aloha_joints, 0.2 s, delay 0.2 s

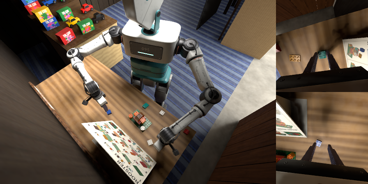R joints 74 48 -81 105 79 -89 83, 448 -219 83, 0 0 -100, -46 -89 0, 51. L joints 74 36 -87 72 79 -80 98, 550 244 19, 0 0 -100, 87 -49 0, 39. Torso joints 384. Base. Camera 749 195 938, -50 -22 -84, -34 94 -4
[1.283, 0.623, -1.516, 1.256, 1.382, -1.391, 1.708, 0.31, 1.288, 0.834, -1.421, 1.827, 1.373, -1.560, 1.454, 0.40, 0.384, 0.000, 0.000, 0.000]

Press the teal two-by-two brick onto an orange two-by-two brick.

[1.287, 0.623, -1.515, 1.260, 1.383, -1.396, 1.711, 0.00, 1.287, 0.834, -1.421, 1.827, 1.373, -1.560, 1.454, 0.40, 0.384, 0.000, 0.000, 0.000]
